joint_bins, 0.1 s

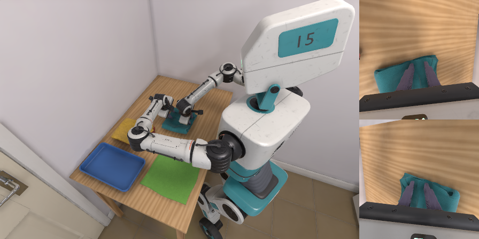R joints 93 -9 -109 81 83 -96 62, 440 1 813, 22 -42 -88, -40 78 -47, 32. L joints 83 34 -95 88 89 -53 -100, 559 59 812, 22 -42 -88, 41 -78 47, 33. Torso joints 298. Base. Camera -118 544 1662, 52 -43 -74, -64 -77 -1

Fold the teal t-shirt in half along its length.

128 128 128 128 128 128 128 75 128 128 128 128 128 128 128 76 128 128 128 128
